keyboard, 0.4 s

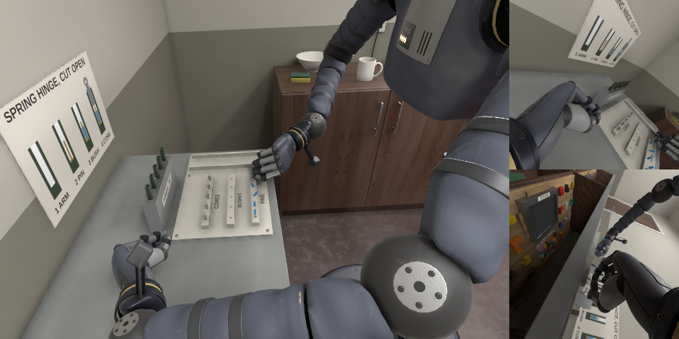R -28 472 651, -95 30 -9, 6 -10 -99, 0, tips 18 39 106, 19 53 108, 6 44 68, -10 41 60, -22 40 55. L -184 432 396, 31 34 89, 94 0 -33, 0, tips 14 -39 123, 22 -48 125, 4 -49 125, -12 -51 122, -28 -53 110. Base. Camera 499, -2 58 81, 100 3 0

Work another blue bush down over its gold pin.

R> s4 i12 q4 j2
